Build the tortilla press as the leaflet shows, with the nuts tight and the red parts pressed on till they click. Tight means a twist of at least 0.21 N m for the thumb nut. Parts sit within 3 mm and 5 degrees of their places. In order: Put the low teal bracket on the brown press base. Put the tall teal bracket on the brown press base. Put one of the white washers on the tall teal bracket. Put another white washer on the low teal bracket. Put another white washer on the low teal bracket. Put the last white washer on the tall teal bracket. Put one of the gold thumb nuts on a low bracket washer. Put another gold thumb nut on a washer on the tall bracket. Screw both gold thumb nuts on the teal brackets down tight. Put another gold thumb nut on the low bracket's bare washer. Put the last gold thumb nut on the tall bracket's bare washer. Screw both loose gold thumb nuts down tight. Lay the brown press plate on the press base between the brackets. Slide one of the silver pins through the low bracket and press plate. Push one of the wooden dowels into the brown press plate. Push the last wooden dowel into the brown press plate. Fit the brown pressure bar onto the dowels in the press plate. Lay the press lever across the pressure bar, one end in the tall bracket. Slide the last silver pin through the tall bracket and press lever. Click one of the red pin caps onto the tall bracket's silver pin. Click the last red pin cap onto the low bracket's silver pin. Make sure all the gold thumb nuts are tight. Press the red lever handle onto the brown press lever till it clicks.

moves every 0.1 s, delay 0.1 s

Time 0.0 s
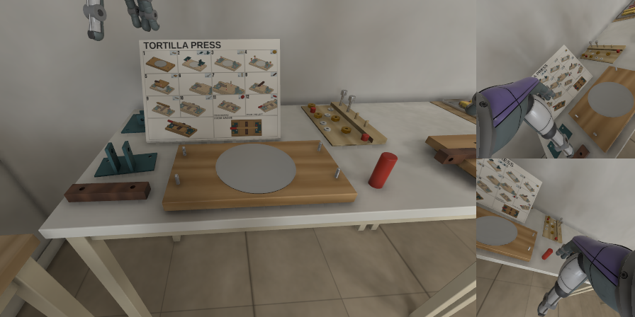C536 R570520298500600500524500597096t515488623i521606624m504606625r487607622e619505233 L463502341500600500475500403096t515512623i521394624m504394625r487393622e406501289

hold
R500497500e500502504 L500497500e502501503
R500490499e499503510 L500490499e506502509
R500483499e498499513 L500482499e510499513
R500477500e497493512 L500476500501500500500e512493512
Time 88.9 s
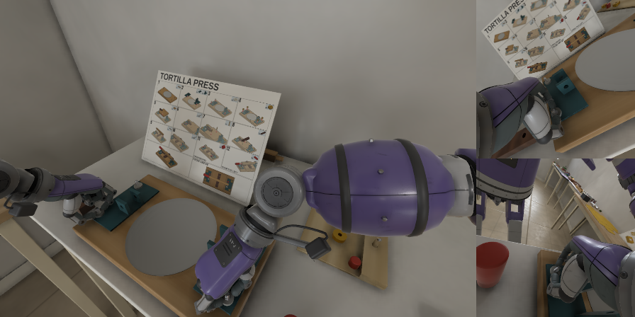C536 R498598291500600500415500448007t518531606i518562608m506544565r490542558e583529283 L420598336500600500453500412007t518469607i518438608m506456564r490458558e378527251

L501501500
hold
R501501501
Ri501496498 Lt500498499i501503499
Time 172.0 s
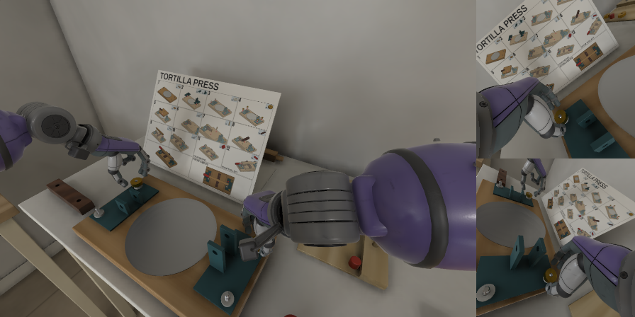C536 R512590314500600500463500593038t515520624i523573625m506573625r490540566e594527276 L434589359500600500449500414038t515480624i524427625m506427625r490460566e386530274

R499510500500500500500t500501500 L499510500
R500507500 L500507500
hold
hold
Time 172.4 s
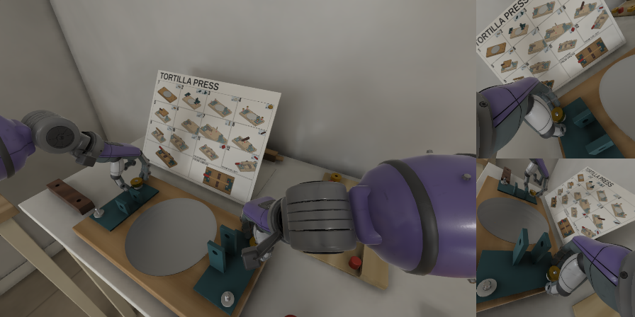C536 R512593314500600500462500593038t515521625i523573625m506573625r490540566e594528276 L434592359500600500450500414038t515480624i524427625m506427625r490460566e386531274

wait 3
L499500500
hold
hold
Rt500501500 Lm500501500
R499499501t500506500i500496500m500495500 L501501501t500496500i500504500m500505500
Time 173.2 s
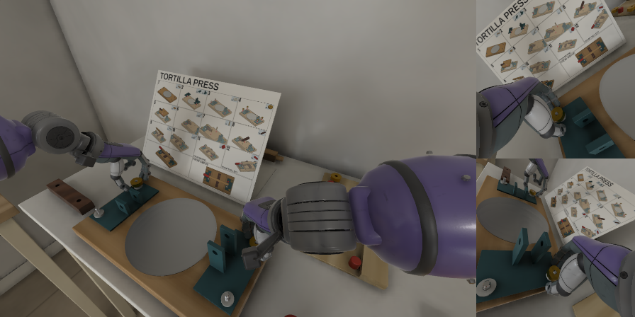C536 R512593314500600500462500593037t515521625i523573625m506573625r490540566e594529276 L434593359500600500450500414038t515480624i524427625m506427625r490460566e386531274

R499499502 L502501502
Rt500505500i500496500m500495500 Lt500496500i500505500m500505500e501495503
R500500501t500505500i500496500m500495500 Lt500496500i500504500m500505500
Rt500500499i500496500m500495500 L500500500500501500500t500496500i500504500m500505500
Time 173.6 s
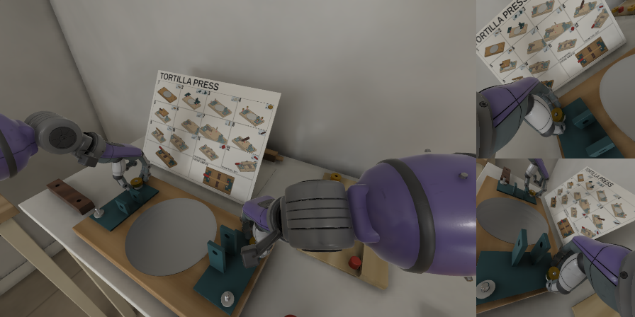C536 R512593314500600500462500593028t515525625i523569625m506567625r490540566e594528276 L434593359500600500450500414029t515476624i524432625m506433625r490460566e387530275

R500500501500501500500i500496500m500495500 L500501500t500496500i500504500m500505500
Ri500496500m500495500 Lt500501500i500505500m500500499
Ri500496500m500500499 Lt500496499i499501500m500503499
Rt500500501i500496500 Lt501485496i499505498m500507497r500500498
R500500499500501500500t500501500i501500500m500498499 L500500499500502500500t501480495i498507498m499509497r500500497
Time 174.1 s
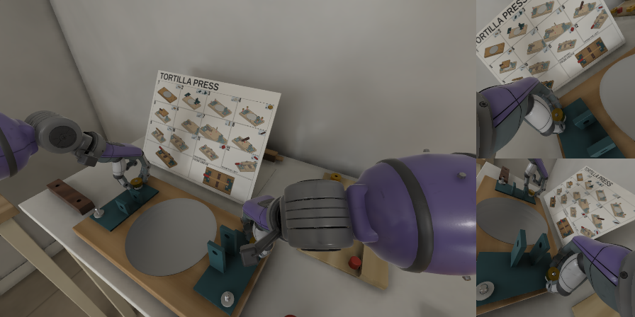C536 R512593314500600500463500593025t515524624i524564625m506563625r490540566e594529276 L434593359500600500449500414024t515474624i524435626m506435625r490460566e387530275

R500500499500507500500t501511498i499496499m500493499r500500498e496499503 L500500500500507500500i499508498
R500500499500513500500t502518495i499492497m499490497r500500497 L500500500500512500500m499509497r500500497
R500500500500516500500t502518495i498491497m499490496r500500497 L501500500500515500500t501483495i499509497m500509497r500500497
R500500500500516500500i499490497m499489496r500500497 L501500500500517500500
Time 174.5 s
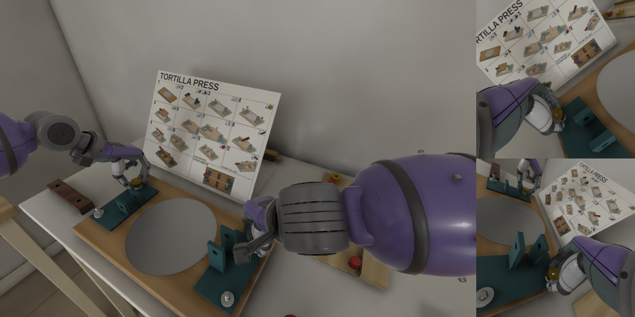C536 R512593314500600500473500596022t514526624i524563625m506562625r490540565e592529277 L434593359500600500441500420021t516472624i524435625m505436625r490460563e387530275

R500500500500517500500t505520494i498490497m500488495r500500497 L501500500500517500500t499482494r500500497
R500500500500517500500t506522494i498489497m500487495r500500497e487502508 L501500499500517500500t498479493i498510497m501509496
R501500500500517500500t508525492i498489496m499485493r500500497 L501500499500518500500t496477492i498511497m501510496r500499497
R501500500500518500500t510525492r500501497 L502500499500519500500t496476491i498512496m500511495
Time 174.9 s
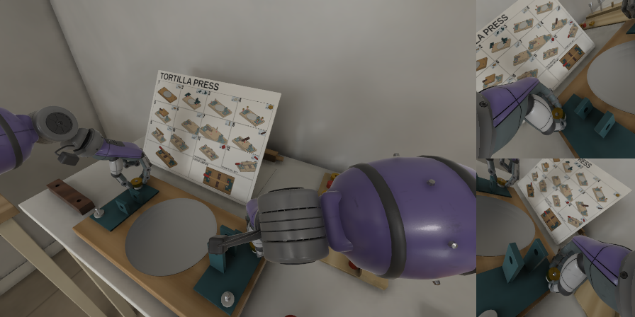C536 R512593314500600500497500600020t510526624i524561625m507562625r490540561e587531280 L434593359500600500423500436020t519471624i524436625m505437625r490460559e389531278

R501500500500518499500t511525492 L502500498500518500500t495476491
R501500499500518499500r500501498e484501508 L501500499500518500500t494476491r499499499
R501500499500518500500 L501500499500518500500
R501500500500518500500t513525492r500501498 L501500499500518500500
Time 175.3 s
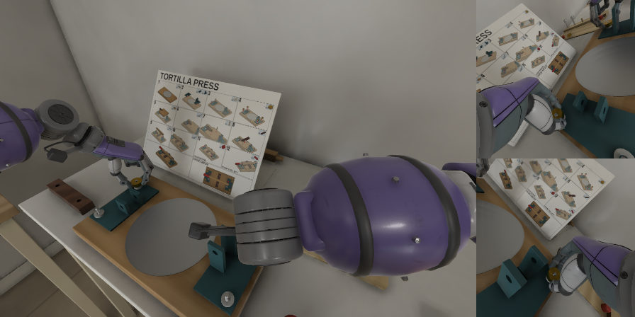C536 R512593314500600500523500597020t510527624i525561625m506562625r490541558e581532284 L434593359500600500409500459019t520471624i523437625m505437625r490458557e392532282

R501500500500517500500 L501500499500517500500t492477492i499510497r500499499
R501500499500516500500 L501500500500516501500
R500500499500511500500t515526492r500501499 L501500500500511501500t491477491
hold
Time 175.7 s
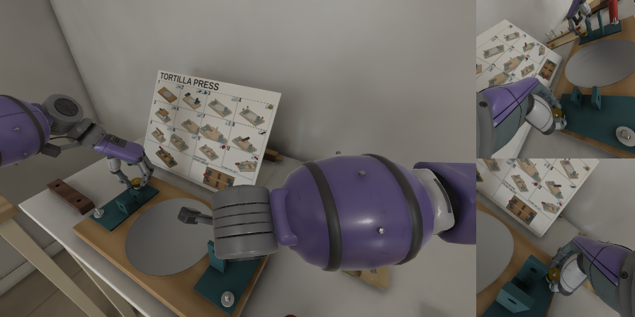C536 R512593314500600500546500589020t509527624i525560625m506562625r490542556e575534286 L434593359500600500402500483019t520471624i523437625m505437625r490457556e396533287

Lt489477491
Rt517526491m499484492
Rt513520495i497492498m499487495 Lt494483495i499507498m501508497
R501500500500498500500t505507499i499497499m500495498 L501500500500498500500t497494498i500502499m501503499
R501500500500495500500t500499500i500501500m500501500 L501500500500495500500t500501500i500499500m500499500
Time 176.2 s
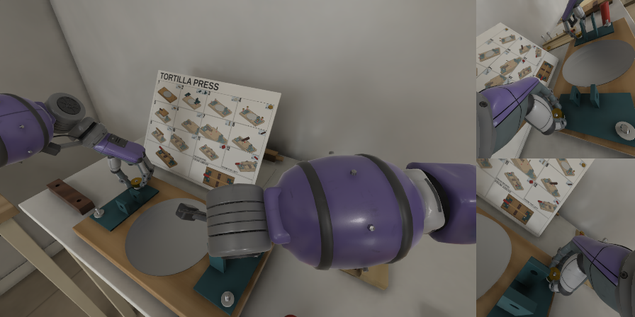C536 R512593314500600500549500587020t509527624i525561625m506562625r490543555e574535286 L434593359500600500401500486019t520471624i523437625m505438625r490457556e397533288

R500500500500493500500t500499500 L500500500500492500500i500498500
R500500500500488500500t500498500i500502500m500502500e509493497 L500500500500487500500t499501500i500498500m499498500
R500500500500474500500t500498500i500502500m500502500 L499500501500473501500t499501500i500497500m500498500
R499500500500460500500t501495500i500507500m500507500r500499502 L499500501500460501500t499505500i500494500m500493500r500501502e481491475
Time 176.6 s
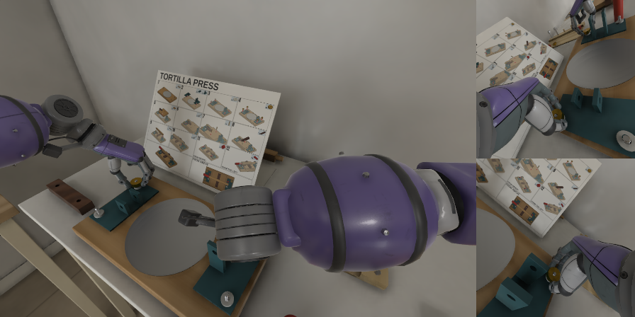C536 R512593314500600500532500595025t509524624i525563625m506564626r490543555e580532284 L434593359500600500405500468024t521474624i524435625m504435625r490457556e392532283

R500500500500457500500t504496500i500508500m500508500r500499505 L500500500500457500500t497505500m501493500r500501505
R500500500500459500500t505498500i499506500r500499506e530489482 L500500500500459499500t496504500i500496501r500503506
R500499500500466501500t504501500i499503500r500499505 L500500500500467499500t496501500m501498500r500502506
R499499501500481501500r500499505 L500499501501481499500r500501505
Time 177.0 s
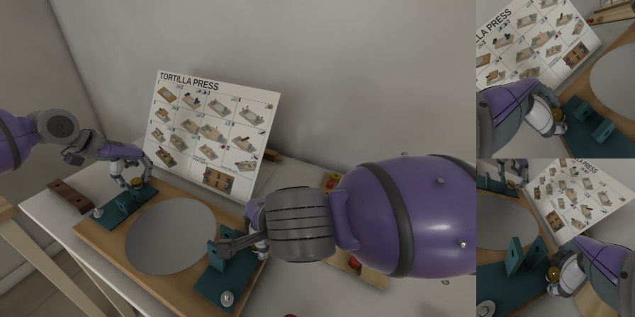C536 R512593314501600500478500598036t512520624i525570625m506572626r490542560e590529278 L434593359499600499436499423034t518478624i524429625m505429625r490459560e388530276

R500500501t502501500r500499504 Lm501500500r500500504
Rr500499503 Lt499500500
hold
Rt500503500i500497500m500495499 Lt499496500i500505500m500503500
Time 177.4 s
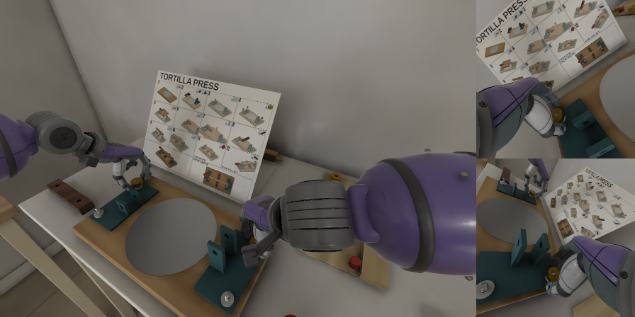C536 R512593314500600500462500593035t515522624i524571625m506572626r490540565e594528276 L434593359500600500450500414035t515478624i524429626m506428625r490460566e387530275

R500500499t500504500i500496500r500500501 Lt500495500i500506500m500504500
Rm500495500 L499499500i500506500m500504500
Rt500503500i500496500m500496500 Lt500501500i500506500m500504500
Rt500498500i500496500m500496500 L500500500500501500500t500501500i500506500m500504500
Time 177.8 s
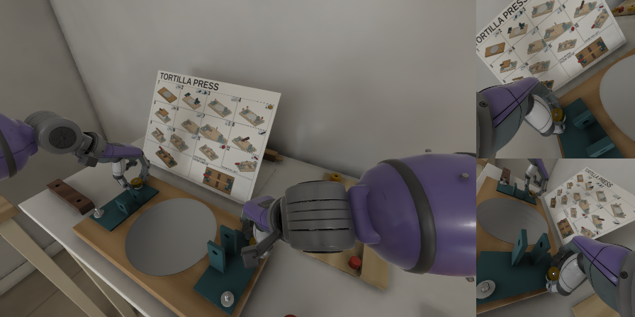C536 R512593314500600500462500593028t515524624i524568625m506567625r490540566e594528276 L434593359500600500450500414027t515475624i524434626m506432625r490460566e387530275

Ri500496500m500495500 Li500501499m500504500
R500500500500501500500i500496500m500496500 Li500500499m500504500
R500500500i500496500m500498500 Lm500504500
Rt500501500i499500500 Lt500493499i499505499m500502499
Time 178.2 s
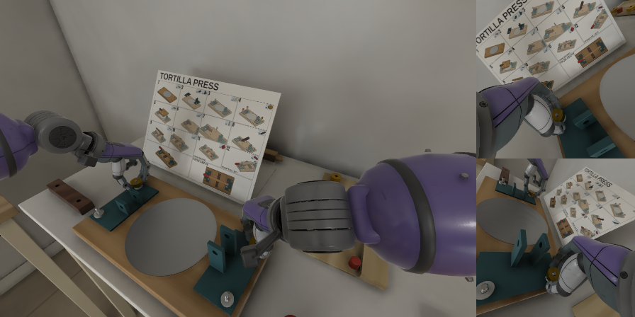C536 R512593314500600500463500593026t515522624i524563625m506563626r490540566e594528276 L434593359500600500449500414026t515476624i524435625m506436625r490460566e387530275

Rt501511498i499496498m500495497r500500498 Lt501484496i499510498m500506497r500500497
R500500499500502500500t502519496i498492497m500491496r500500497 L500500500500503500500t502477493i498513496m499510495
R500500500500508500500t501514497i499493498m500493497 L500500500500508500500t502482495i498510497m499508497
R500500500500513500500t501515497i499492498m500492497r500500497 L500500500500513500500t501484496i498510497r500500497
R500500500500516500500t502515496m499491497r500500497 L500500499500516500500
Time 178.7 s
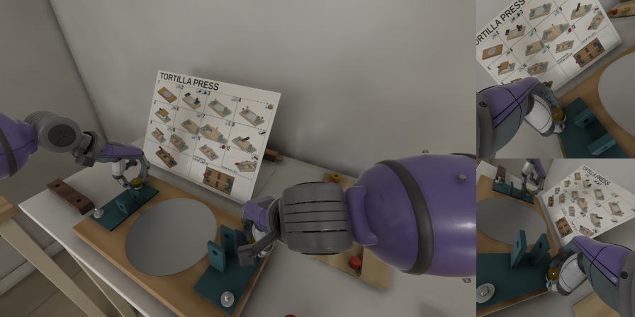C536 R512593314500600500468500595022t515526624i523562625m506563625r490540564e593528277 L434593359500600500444500417022t515473624i524437625m506437625r490460563e387530275

R501500500500517500500t503518495i499492497m499489496 L500500499500517500500m500506498r500500497
R501500500500518500500t505520494i498491497m499488495r500500497e487501508 L500500499499517500500t499482495i499512496m500507497r500499497
R501500500500518499500t507523493i498490497m499487494 L501500498499517500500t498480494i498514496
R502500500500517499500t508522493r500501497 L501500498500518500500t497478492i498516494m500508496r500499497
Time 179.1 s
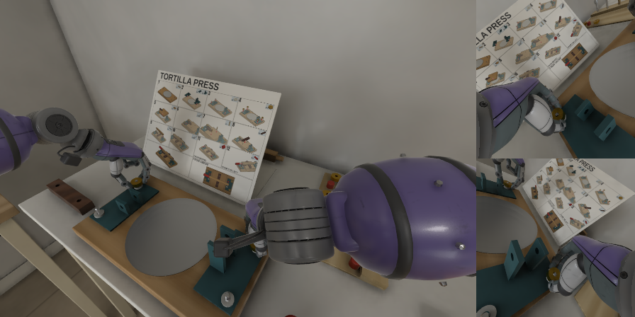C536 R512593314499600500493500600021t511526623i524561625m506563625r490540561e588530280 L434593359500600500426500433021t518473624i524436626m505438624r490459559e389531277

R502500500500517500500t510522493r500501497 L501500498500519500500r500499498
R502500500500518500500 L502500498500518500500t495478493i498518494r500499498
R502500500500519500500 L502499498500518500500t493479493m501507497r500499499
R500499499500518500500t512522494i497489496m500490496r500501499e484502507 L502499498499518501500
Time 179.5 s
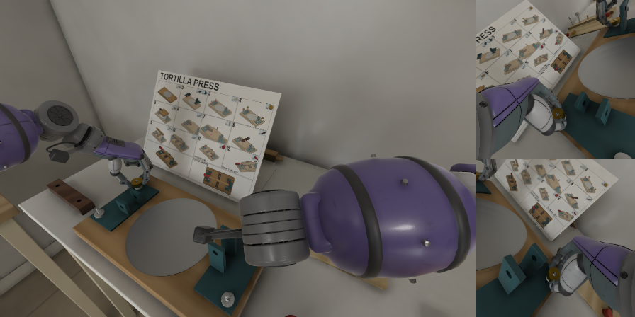C536 R512593314500600500518500598019t509527623i525561625m505561624r490541557e582532283 L434593359501600500411501454019t520471624i524435626m504439624r490458557e391532281

R499499499500517500500 L502499497499519501500
R499500500500517500500t514521493i497488495r500502499 L502499497500519500500t491479492i498517494r500499500
R499499499500516500500 L501500497500516500500
R499499499500509500500t517522493i497489496 L501500497499510500500
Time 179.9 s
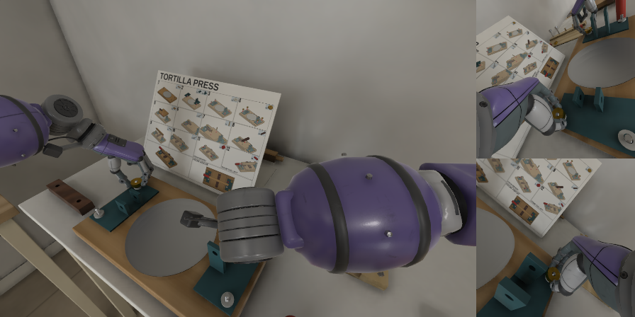C536 R512593314500600500543500590018t508528623i524561625m506561624r490543556e576534285 L434593359500600501402500478019t520472624i524436626m505440624r490457556e395533286

Lt489479492
Rt518521493
hold
R498499500500499500500t513514497i498492497m500495498 L501499496500500500500t494486496i498510497m501504499
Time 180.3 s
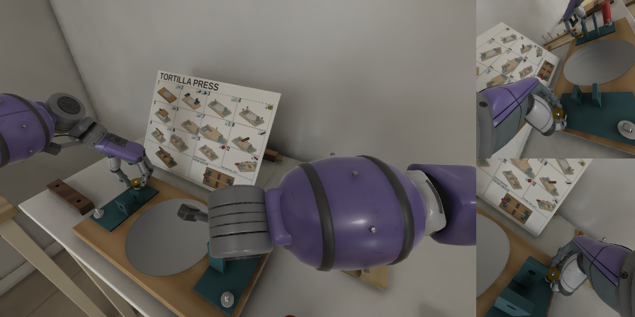C536 R513593314500600500550500587017t508528623i524562625m506559624r490544555e575535286 L434593360500600500401501485019t520472624i525437626m505440624r490457556e397533288

R498499500500497500500t503503500i499498500m500499500 L501499496500498500500t498497499i499502499m500501499
R498499500500494500500t500499500i500501500m500501500 L501500497499495501500t500501500i500499500m500499500
R498500500500491501500t500499500i500502500m500502500 L501500497499492501500t500501500i500499500m500498500
R498500500500484501500t501498500i500502500m500502500e511493496 L501500497499486500500t500502500i500498500m500498500
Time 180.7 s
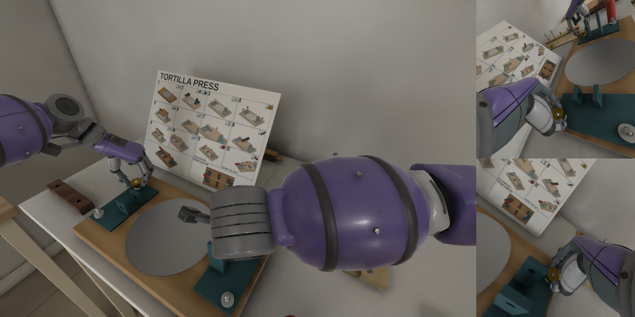C536 R513593314501600500545500589019t507527623i525562625m506560625r490544555e575535285 L434593359500600501402500481021t520473624i525435626m504439624r490457556e396533287

R498500500500470500500t501498500i500502500m500502500 L500500498499471500500t500502500i500498500m500497500e484492481
R498500500500458500500t503494500i500507500m500508500r500499502 L499500499500458501500t499505500i500493500m501492500r500501502
R500499499500457500500t506494501i500507500m500510500r500499505 L499499499500457500500t497504500m501491501r500501505
R500499499500460500500t506497501i499506500m501507500r500499506e530490482 L500499500501460499500t496502501i499496500m502492501r500501505
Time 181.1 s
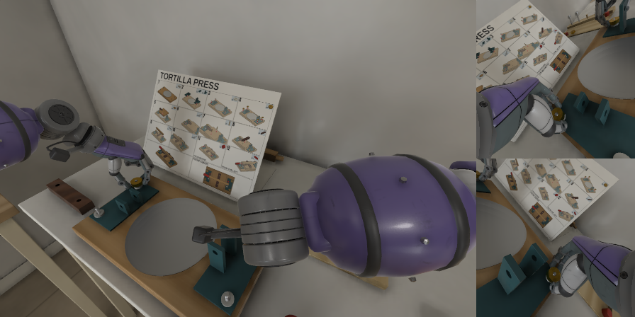C536 R512593314500600500506500600026t508524623i525566625m506564625r490543556e585531282 L434593359499600499417499444028t520476624i525432626m504435624r490457556e390530280

R500500501500469501500t504500501m501503501r500499505 L501500501501469499500m501497501r500501505
R499500501500484501500t502502500r500499505 L501499500501484499500t498499500r500501504
R500500500r500498504 L500499500500495500500r500502504
Rt501501500
